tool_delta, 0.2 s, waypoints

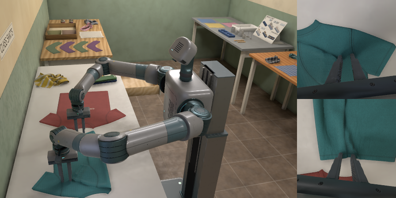R -367 1002 1350, 1 100 0, -97 0 -24, 26. L -357 1002 981, 0 100 0, -97 1 -24, 25. Base. Camera 1805, 2 49 87, 100 -4 0

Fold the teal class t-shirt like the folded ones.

R505578473500499501500 L505568473501500502500 B499500500
